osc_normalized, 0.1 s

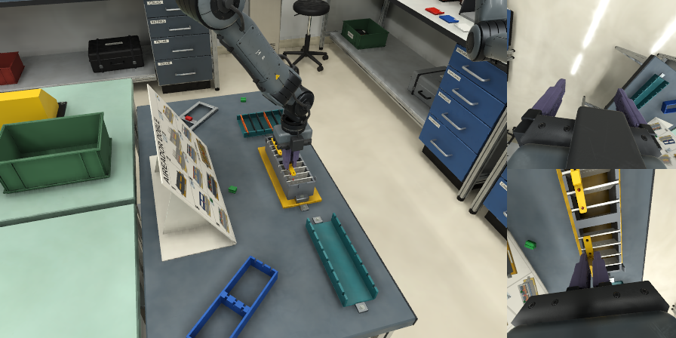R 40 -345 953, 0 0 -100, 32 95 0, 11. L 461 -53 1154, 0 0 -100, 0 -100 0, 94. Base. Camera 625 -867 1631, -61 42 -67, 55 83 1

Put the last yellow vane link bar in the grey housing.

[-0.001, 0.001, -0.006, 0.000, 0.000, 0.000, 0.99, 0.000, 0.000, 0.000, 0.000, 0.000, 0.000, -1.00, 0.000, 0.000, 0.000]
